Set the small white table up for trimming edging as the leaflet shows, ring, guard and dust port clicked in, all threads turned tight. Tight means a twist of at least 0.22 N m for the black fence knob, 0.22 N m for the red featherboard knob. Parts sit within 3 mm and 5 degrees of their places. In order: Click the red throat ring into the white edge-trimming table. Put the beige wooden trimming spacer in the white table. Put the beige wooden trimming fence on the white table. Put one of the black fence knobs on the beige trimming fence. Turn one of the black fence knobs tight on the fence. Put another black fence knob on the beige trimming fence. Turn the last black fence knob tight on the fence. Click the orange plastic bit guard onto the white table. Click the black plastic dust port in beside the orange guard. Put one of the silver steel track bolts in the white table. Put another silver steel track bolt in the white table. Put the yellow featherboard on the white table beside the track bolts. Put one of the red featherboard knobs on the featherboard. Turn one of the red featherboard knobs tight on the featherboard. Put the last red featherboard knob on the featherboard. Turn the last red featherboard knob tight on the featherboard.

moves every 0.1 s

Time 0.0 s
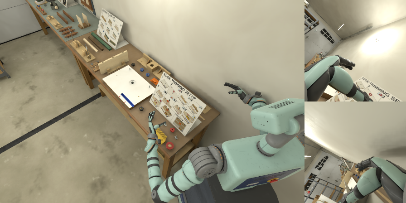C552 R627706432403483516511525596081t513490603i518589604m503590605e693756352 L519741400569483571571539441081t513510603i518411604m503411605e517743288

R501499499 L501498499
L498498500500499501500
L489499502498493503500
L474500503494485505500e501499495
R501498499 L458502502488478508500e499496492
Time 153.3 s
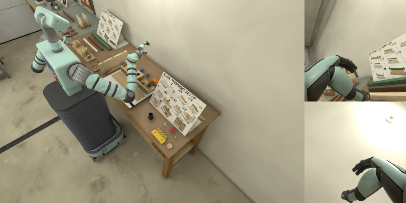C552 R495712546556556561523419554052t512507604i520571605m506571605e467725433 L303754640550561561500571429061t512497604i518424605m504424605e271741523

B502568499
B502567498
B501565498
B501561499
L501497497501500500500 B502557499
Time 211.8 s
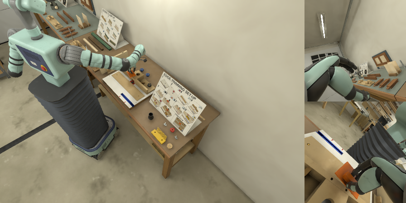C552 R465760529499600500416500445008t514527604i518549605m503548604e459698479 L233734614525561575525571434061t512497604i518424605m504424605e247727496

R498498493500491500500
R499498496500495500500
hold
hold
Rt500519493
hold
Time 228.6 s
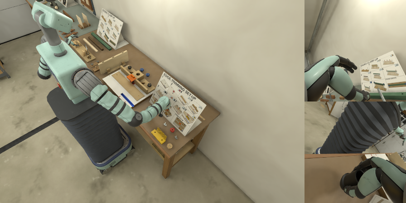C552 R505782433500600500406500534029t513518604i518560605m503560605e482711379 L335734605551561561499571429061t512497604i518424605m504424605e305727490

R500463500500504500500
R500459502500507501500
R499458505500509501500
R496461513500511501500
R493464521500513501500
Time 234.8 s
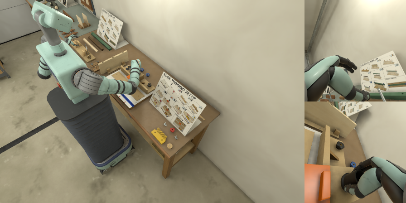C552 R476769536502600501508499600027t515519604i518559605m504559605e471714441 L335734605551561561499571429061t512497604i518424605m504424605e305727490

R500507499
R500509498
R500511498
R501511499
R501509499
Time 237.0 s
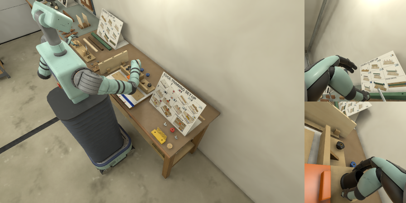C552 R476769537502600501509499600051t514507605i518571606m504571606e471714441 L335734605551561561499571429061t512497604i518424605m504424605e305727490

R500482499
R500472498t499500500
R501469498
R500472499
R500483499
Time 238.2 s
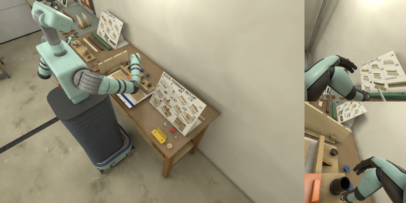C552 R476755537502600501509499600058t513504605i518575606m503574605e475711440 L335734605551561561499571429061t512497604i518424605m504424605e305727490

Rt500487499i502512499m502514500
Rt500490499m502511500
Ri501505499
hold
hold
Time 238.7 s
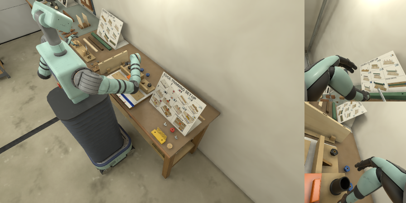C552 R476755537502600501509499600081t513490603i520589604m506589606e475711440 L335734605551561561499571429061t512497604i518424605m504424605e305727490

R500489498502502498500t500502501i500497501m500498500
R501480496505505496500t500508501i500492501m500492499
R503478491507508496500t500511501i500488501m500489500
R505478484509510495500t500511501i500491500m500489500
R509482476511511494500t500509500m500488500
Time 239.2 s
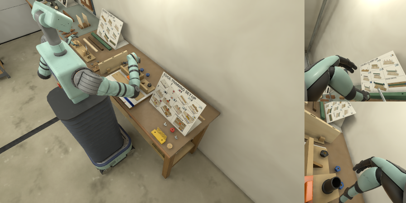C552 R478745532511599512521486597062t513502606i520576606m505577605e476715433 L335734605551561561499571429061t512497604i518424605m504424605e305727490

R514489469512512494500t500506499i500494499m500488500
R517495464513512494500t500503498i500491499m500488500
R518499461513511494500t500507500i500490500m500488500
R518500459514511494500t500511500i500489500m500493500
R518501459514511494500t500511500i500490500m500494500
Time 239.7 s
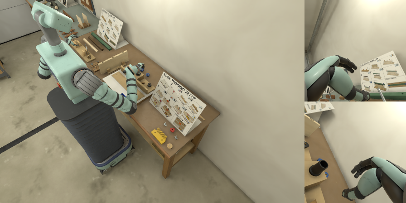C552 R487743513526591532538460583037t513512605i520563606m505561605e472725409 L335734605551561561499571429061t512497604i518424605m504424605e305727490

R518501459513511494500t500510500i500494500
R518501460513511494500t500503499i500497499m500496499
R518501461514511494500t501517495i499490497m500490496e473510459
R519502460514511494500t500503500i500499500m500499500e469509462
R519502460513511494500t501511498i500496499m500496499e463509467
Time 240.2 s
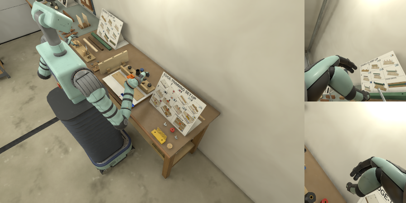C552 R498743492543577547547437561016t513525603i519554604m506554604e458731386 L335734605551561561499571429061t512497604i518424605m504424605e305727490

R518502460513511495500t499495502i501504501m500505502e459509473
R518502461511512497500e462506478
R520502460508512500500
R521500460504512504500
R522500460501512507500
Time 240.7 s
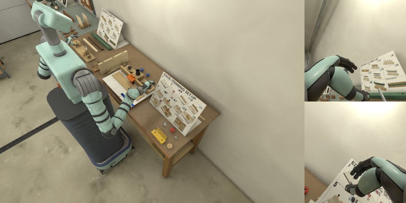C552 R508743470553571547558430540023t513522605i520557605m506558605e442733373 L335734605551561561499571429061t512497604i518424605m504424605e305727490

R522499460499512511500
R523499459497512513500e508488480
R523499459496512514500e512486480
R523499459496512514500e512486482
R523499459496512514500e511486484
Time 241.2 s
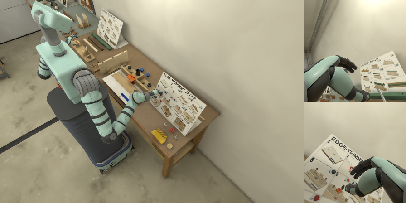C552 R519744446542585533581449528023t513521605i520557605m506558605e446726362 L335734605551561561499571430061t512497604i518424605m504424605e305727490

R523498459496512514500e512485485
R523498459496512514500e513485486
R522499460496512514500e514485488
R521503463496512513500e513487492
R519507468495513513500
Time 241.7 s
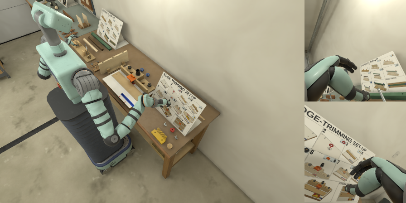C552 R530745424524595519596474510023t513521605i520557605m506558605e452718354 L335734605551561561499571430061t512497604i518424605m504424605e305727490

R515517476495513512500
R511528484495513511500
R507538492494514510500
R503545498494515508500
R501546501494514508500e501517528
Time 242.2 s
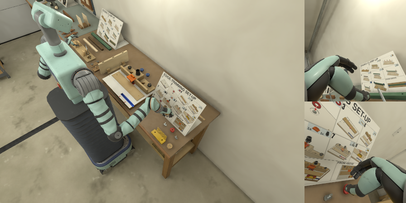C552 R534762417510599507599491488023t513521605i520557605m506558605e455724363 L335734605551561561499571430061t512497604i518424605m504424605e305727490

R501542501495512507500
R501534501496510505500
R500525501497508504500
R500513501498504502500
hold
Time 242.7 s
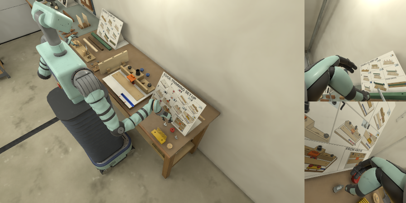C552 R534779418500600500596499472023t513521605i520557605m506558605e456729374 L335734605551561561499571429061t512497604i518424605m504424605e305727490

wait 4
R500499501
hold
hold
hold
R499507500500501501500
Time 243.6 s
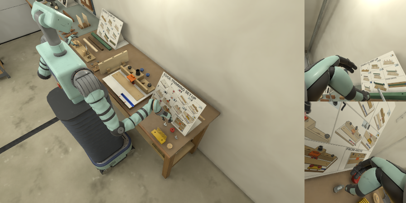C552 R534779418501600500596499472023t513521605i520557605m506558605e456729374 L335734605551561561499571429061t512497604i518424605m504424605e305727490

R497514499
R497518499
R498520499
R499515499
R499509500
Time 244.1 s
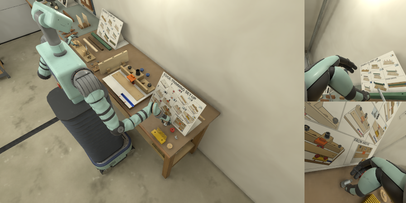C552 R532789417500600500596500471023t513521605i520557605m506558605e455730376 L335734605551561561499571429061t512497604i518424605m504424605e305727490

R500504500
hold
R500499500
hold
Rt500504500i500499500m500497500
Rt500506500i500496500m500495500
Rt500506500m500495500
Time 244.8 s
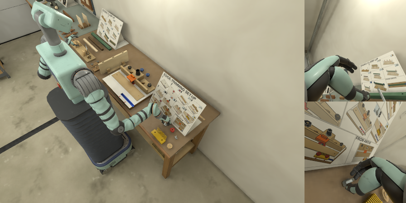C552 R532790417500600500596500471019t513524605i520556605m506555605e455730376 L335734605551561561499571429061t512497604i518424605m504424605e305727490

Rt500505500i500496501m500495500
Rt500505500i500496500m500495500
Rt500505500i500495500m500495500
Rt500505500i500494500m500495500
Rt500505500i500495500m500495500
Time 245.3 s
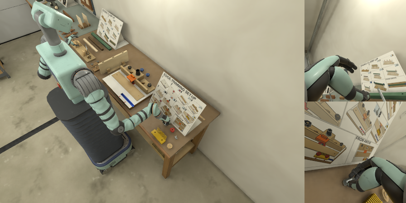C552 R532790417500600500596500471003t513532605i520549606m506547605e455730376 L335734605551561561499571429061t512497604i518424605m504424605e305727490

Rt500505500i500495500m500494500
Rt500502499i499498499m500499499
Rt500503498i499498499
Rt501503498
hold
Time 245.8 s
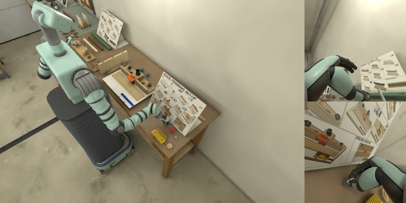C552 R532790417500600500596500471000t512534604i520548606m506545605e455730376 L335734605551561561499571429061t512497604i518424605m504424605e305727490

hold
R500492500
R500486500e502497495
R499481499500499500500
R498479497500497500500
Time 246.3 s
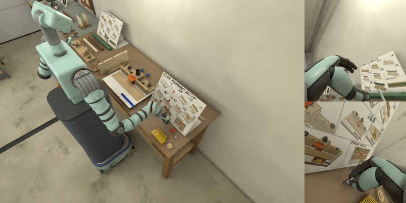C552 R532784417500600500596500473000t513534604i520548606m506545605e455729374 L335734605551561561499571429061t512497604i518424605m504424605e305727490

R496480495500494500500
R494482493500490500500
R493486490500487501500
R491490488500485501500
R490492487500484500500
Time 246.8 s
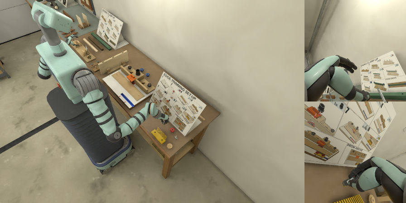C552 R528777413500600500600500492000t513534604i520548606m506545605e453724362 L335734605551561561499571429061t512497604i518424605m504424605e305727490

R490492487500484500500
R490492487500483500500
R489492487500483501500
R489491487501484501500
R490491487501484500500e503468475
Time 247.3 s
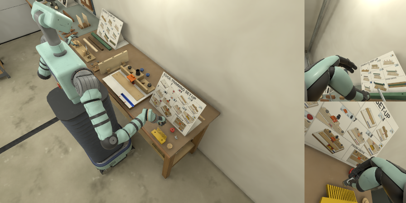C552 R522772405500600500597500526000t513534604i520548606m506545605e451711347 L335734605551561561499571430061t512497604i518424605m504424605e305727490

R490492488500483500500e505467477
R490492490500483501500
R490494494500484501500
R490495498500484500500
R489497504500483500500
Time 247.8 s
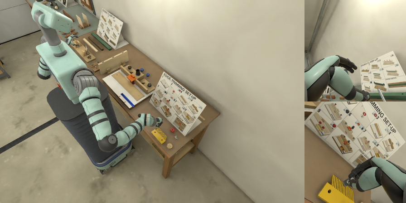C552 R516769401500600499583500555000t513534604i520548606m506545605e454695338 L335734604551561561499571430061t512497604i518424605m504424605e305727490

R489499510500483501500
R489500513500483501500
R489501514500484500500
R489500515500484500500
R488500515501483501500
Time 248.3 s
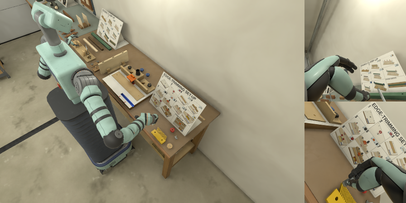C552 R509770409501600499562500579000t513534604i520548606m506545605e462687338 L335734605551561561499571430061t512497604i518424605m504424605e305727490

R488500515501483501500
R489500515500484500500
R489500515500483500500
R489500514500483501500
R489500514500484501500
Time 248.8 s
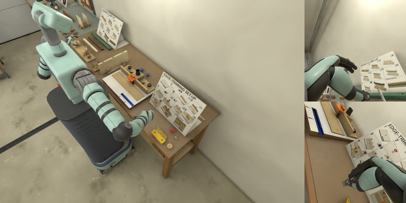C552 R503771416501600500534500594000t513534604i520548606m506545605e473680344 L335734605551561561499571430061t512497604i518424605m504424605e305727490

R488500515500483501500
R488500515500483501500
R489500514500484500500
R488500515500484500500
R487500515499483500500
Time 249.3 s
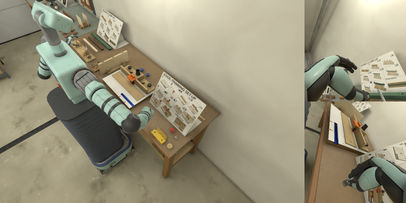C552 R497772424501600500503500600000t513534604i520548606m506545605e482676352 L335734605551561561499571429061t512497604i518424605m504424605e305727490

R487500515500483500500
R487500515500483501500
R488500515500483501500
R489500515500483500500
R489500515500483500500
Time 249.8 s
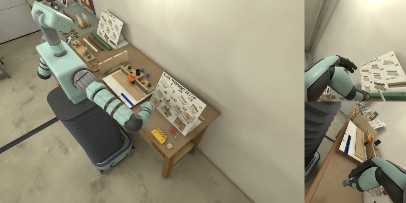C552 R490772432501600500471501596000t513534604i520548606m506545605e484682356 L335734605551561561499571430061t512497604i518424605m504424605e305727490

R488500514500484500500
R488500514500484500500
R488500515500484500500
R488501514500483500500
R489500514500483500500
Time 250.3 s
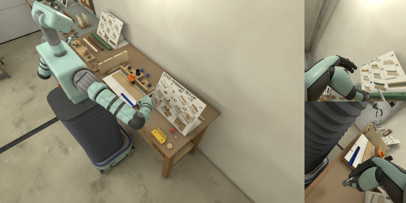C552 R484773440501600500442500582000t513534604i520548606m506545605e487689363 L335734605551561561499571429061t512497604i518424605m504424605e305727490

R489500514499484500500
R488500514499484500500
R488500515500484501500
R489500515500483501500
R489500514500483500500
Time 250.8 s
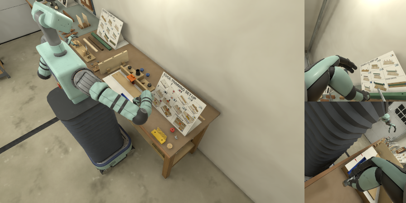C552 R478774448500600500419500559000t513534604i520548606m506545605e490695373 L335734605551561561499571429061t512497604i518424605m504424605e305727490

R488500514500484500500
R489500513500485500500
R490500511500486500500
R492500509500489500500
R494500507500492500500
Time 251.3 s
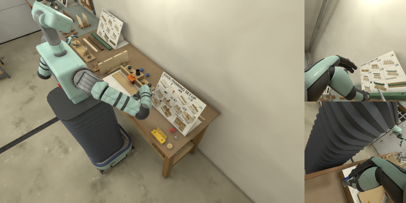C552 R473775454500600500408500538000t513534604i520548606m506545605e492699383 L335734605551561561499571429061t512497604i518424605m504424605e305727490

R497499504500495500500
hold
hold
R499504500500502500500
R498510500500504500500
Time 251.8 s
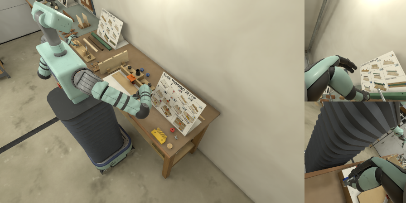C552 R472777456500600500407500536000t513534604i520548606m506545605e492700386 L335734605551561561499571429061t512497604i518424605m504424605e305727490

R498514499500504500500
R499515499500504499500
R499512500500503499500
R499508500
R500503500
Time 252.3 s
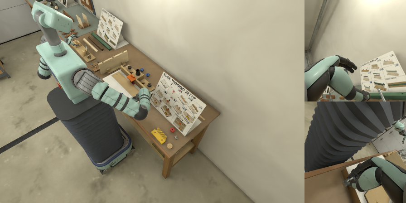C552 R471784456501600500409501541000t513534604i520548606m506545605e490704386 L335734605551561561499571429061t512497604i518424605m504424605e305727490

hold
hold
hold
R498499501
R496499504500499500500
R494499507
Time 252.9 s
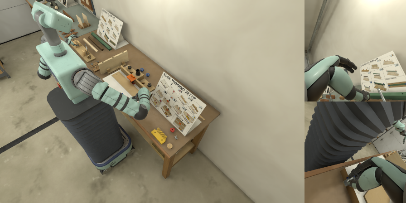C552 R470784457501600500408501540000t513534604i520548606m506545605e490705387 L335734605551561561499571429061t512497604i518424605m504424605e305727490

R492499509
R491499510
R492500509
R494501506
R497502502
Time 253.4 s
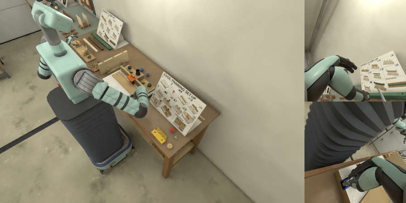C552 R466784461501600500408501540000t513534604i520548606m506545605e489707391 L335734605551561561499571429061t512497604i518424605m504424605e305727490

hold
R500500500
hold
hold
Rt501501500
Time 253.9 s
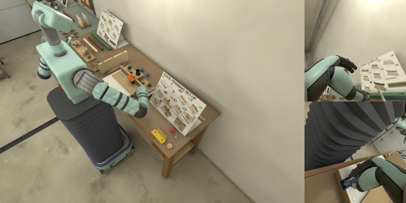C552 R466785462501600500408501540000t513534604i520548606m506545605e489707391 L335734605551561561499571429061t512497604i518424605m504424605e305727490

Rt500501500i500499500
Rt500499500i500501500
Rt500499500i500502500m500502500
Rt500498500i500502500m500503500
Rt500497500i500503500m500504500
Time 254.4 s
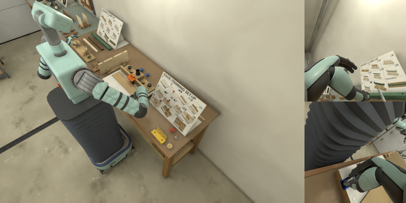C552 R466785462501600500408501540004t512532604i520550606m506547604e489707391 L335734605551561561499571429061t512497604i518424605m504424605e305727490

Rt500494500i500505500m500506500
Rt500489500i500509500m500510501
hold
hold
hold
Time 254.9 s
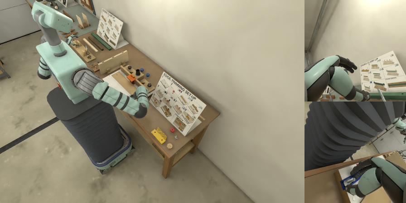C552 R466785462501600500408501540025t512521604i520559606m506558605e489707391 L335734605551561561499571429061t512497604i518424605m504424605e305727490

Rm500501500
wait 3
R500499500500505500500e501497498
R500500500500511501500
R500500500501515501500
R500500500501518500500
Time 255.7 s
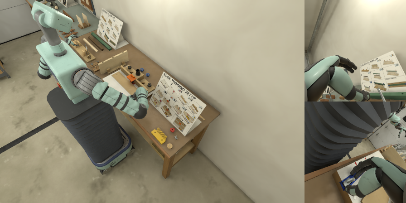C552 R466785462500600500413500550025t512521604i520559606m506558605e488707389 L335734605551561561499571429061t512497604i518424605m504424605e305727490

R500500500500518500500
R499500500500518500500
R498500501501516500500
R497501502501512500500
R495501505500506500500
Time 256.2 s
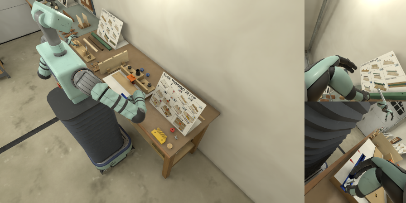C552 R465786463500600500435500576025t512521604i520559606m506558605e486708383 L335734605551561561499571429061t512497604i518424605m504424605e305727490

R494500507
R493500508
R493500508
R492499509
R491499510i500501500m500501500
